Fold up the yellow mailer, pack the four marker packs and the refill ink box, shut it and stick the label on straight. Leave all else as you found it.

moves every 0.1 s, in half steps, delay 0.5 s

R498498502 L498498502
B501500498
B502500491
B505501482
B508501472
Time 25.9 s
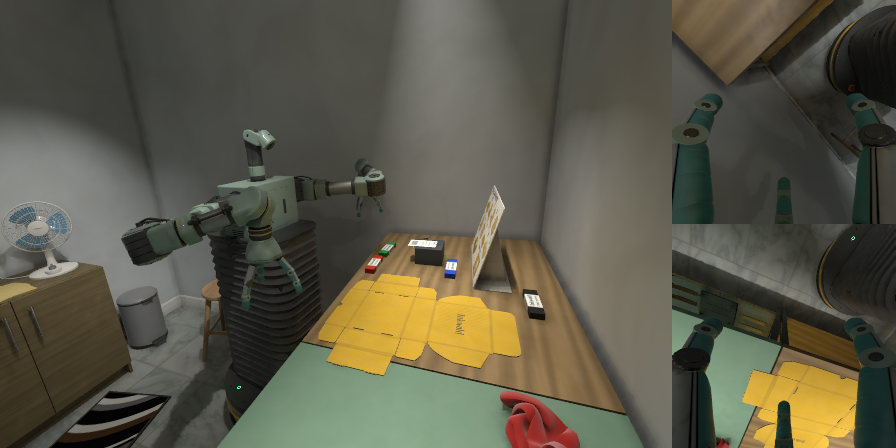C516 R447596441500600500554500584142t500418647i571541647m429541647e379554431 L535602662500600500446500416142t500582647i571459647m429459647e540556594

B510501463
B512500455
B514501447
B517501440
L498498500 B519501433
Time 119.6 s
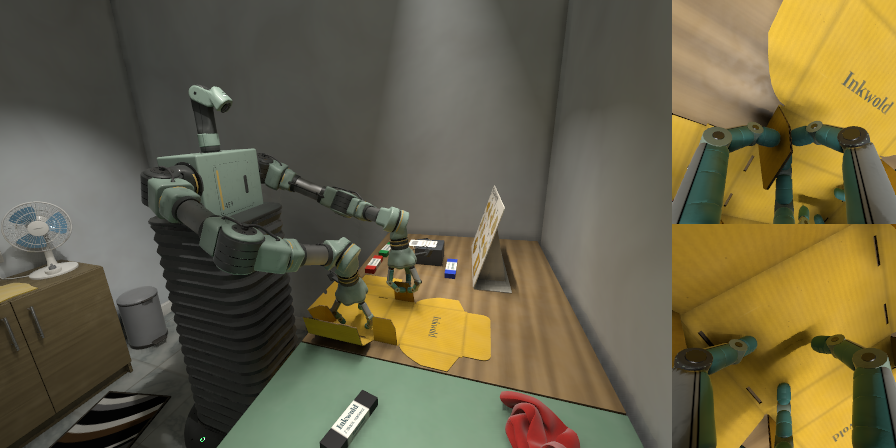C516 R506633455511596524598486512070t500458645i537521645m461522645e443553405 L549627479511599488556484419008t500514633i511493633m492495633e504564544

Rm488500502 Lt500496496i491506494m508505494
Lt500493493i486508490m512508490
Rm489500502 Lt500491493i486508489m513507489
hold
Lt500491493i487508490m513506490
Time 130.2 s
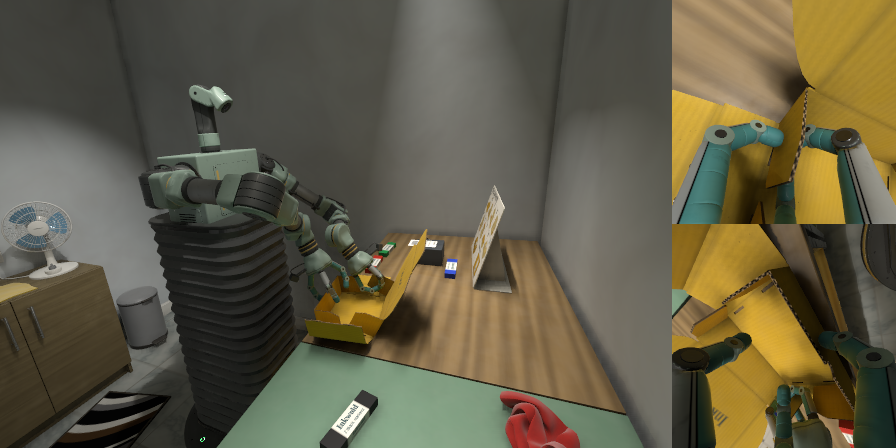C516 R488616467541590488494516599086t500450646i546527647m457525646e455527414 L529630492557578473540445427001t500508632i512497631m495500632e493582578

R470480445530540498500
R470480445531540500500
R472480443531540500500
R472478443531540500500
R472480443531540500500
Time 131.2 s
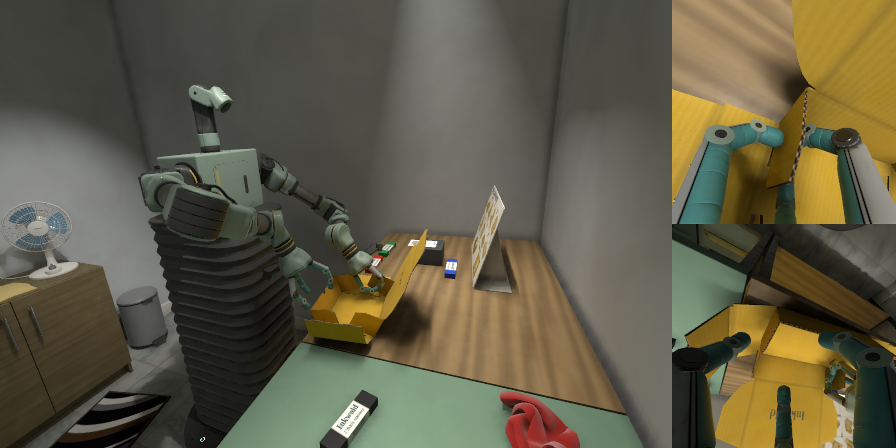C516 R475608452541591503544478587086t500450646i545526647m456525647e433528390 L529630492557578473540445427001t500508632i512497631m495500632e493582578

hold
hold
hold
hold
hold
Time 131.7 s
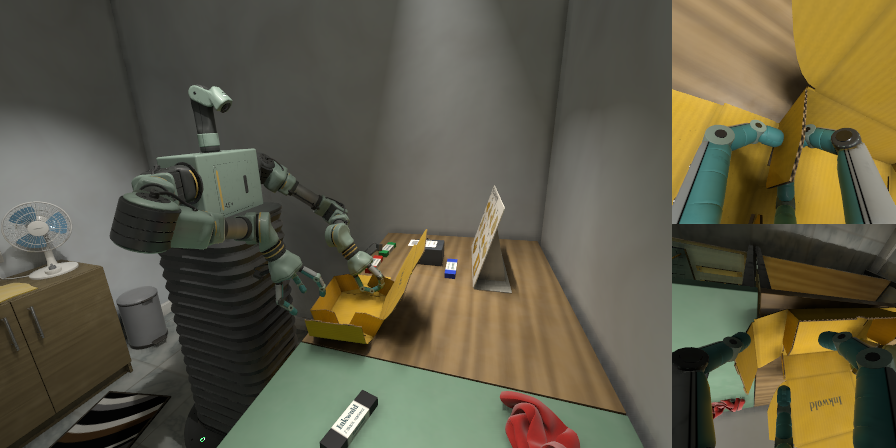C516 R471605441541591509563464569086t500450646i545526647m456525647e415529379 L529630492557578473540445427001t500508632i512497631m495500632e493582578

R500498498
hold
hold
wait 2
R492496481509512502500
R488494464519524504500
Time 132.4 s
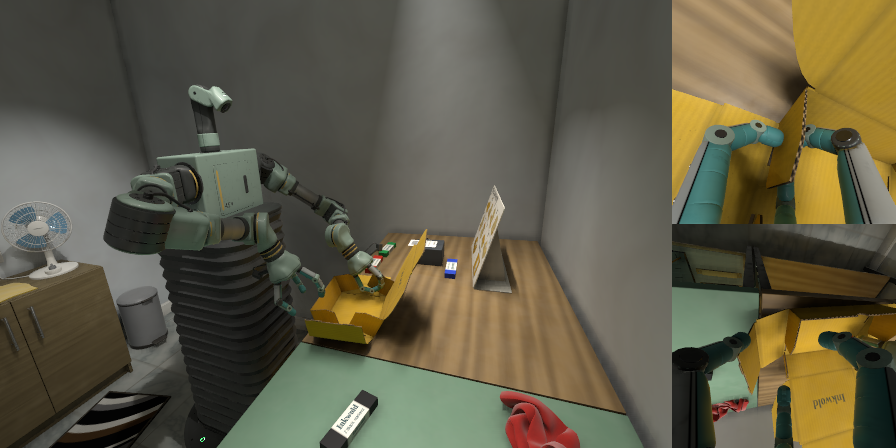C516 R470605441542590510564463567086t500450646i545526647m456525647e412529378 L529630492557578473540445427001t500508632i512497631m495500632e493582578

R483492446526534505500
R484492440530538506500
R483492436530540506500
R487494435530540508500
R489496437530540508500
R491496437530540508500
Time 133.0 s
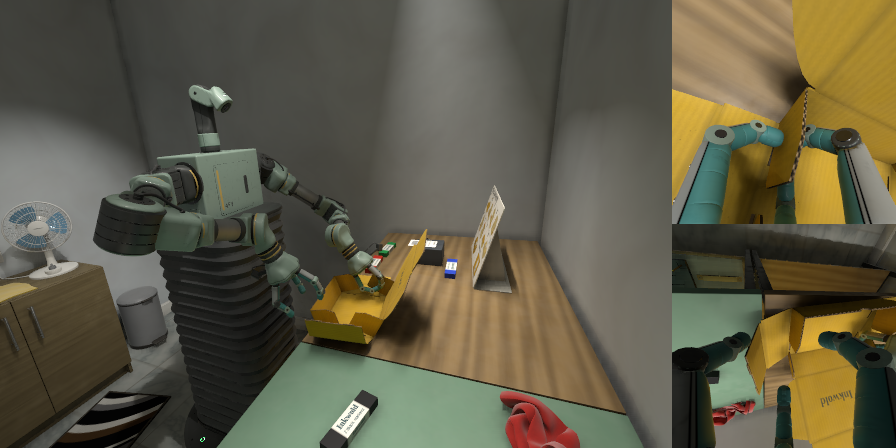C516 R469604436541590512571460558086t500450646i545526647m456525647e406529376 L529630492557578473540445427001t500508632i512497631m495500632e493582578

R491498437529540510500
R489500437529538510500
R490510441529538512500
R491520445529538512500
R493534455529538512500
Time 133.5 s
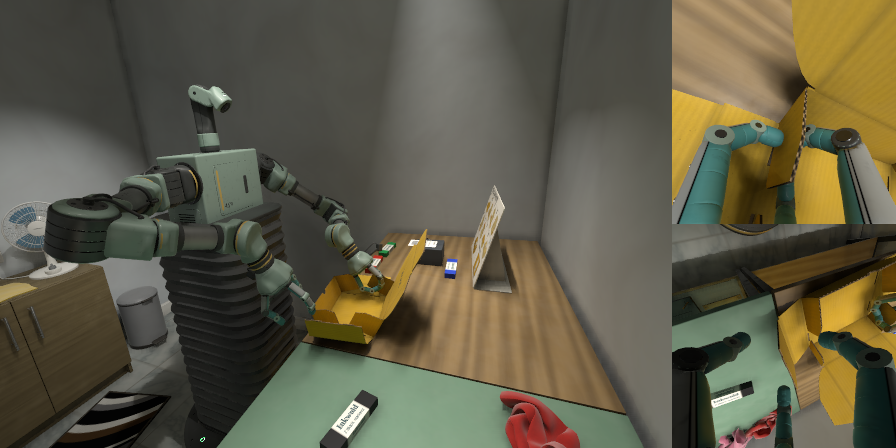C516 R467604424540589520585455528086t500450646i545526647m456525647e390528372 L529630492557578473541445427001t500508632i512497631m495500632e493582578

R495546466529540512500e496514501
R498554480530540514500
R498560490528538515500
R499562496528538515500
R500560498526536515500
